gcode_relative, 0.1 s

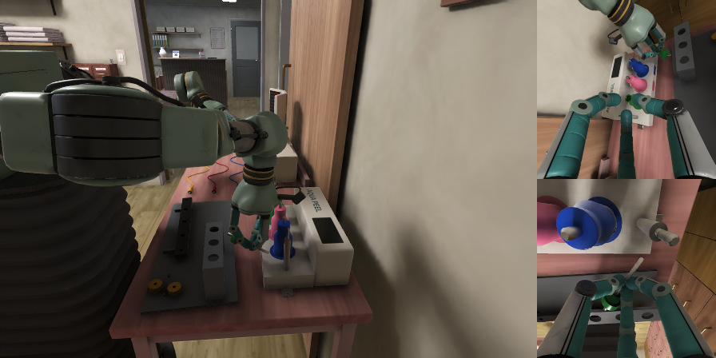R 537 -103 95, -10 -2 -100, -49 -87 7, 1, tips 0 -11 146, 5 5 145, -6 4 145. L 503 109 246, 55 -63 -54, -82 -51 -24, 20, tips 0 18 146, 15 -9 146, -16 -9 147. Base. Camera 528 -599 475, 8 91 -42, 100 -8 2

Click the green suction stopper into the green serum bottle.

T1 G91 G1 X2.7 Y12.5 Z13.5 A2.7 B1.6 C-2.5 S5.3
T2 G91 G1 X2.9 Y-5.1 Z-2.0 A-0.3 B-0.1 C-0.1 S20.4
